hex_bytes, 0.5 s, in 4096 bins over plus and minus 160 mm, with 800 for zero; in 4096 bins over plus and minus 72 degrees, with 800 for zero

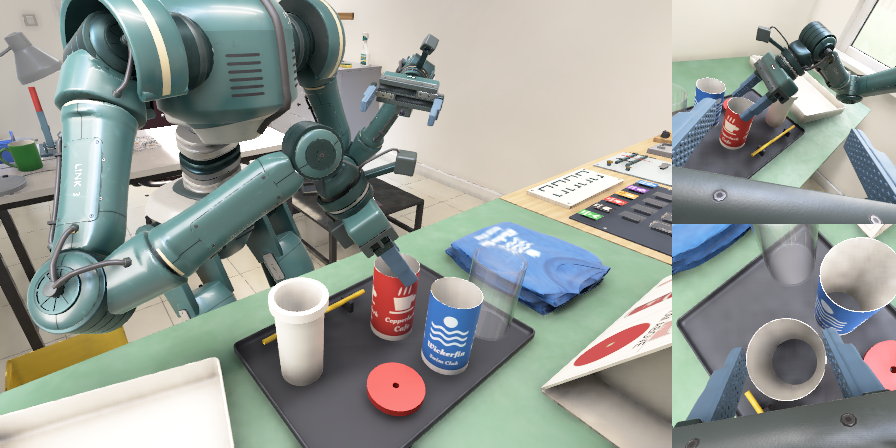R 90 309 462, 56 82 10, 19 -1 -98, 64. L 110 148 699, -31 19 -93, -95 -13 29, 110. Base. Camera 435, 0 47 88, 100 0 0

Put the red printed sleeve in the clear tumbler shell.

B3183448A7DC862830712800800800800800800000800800800
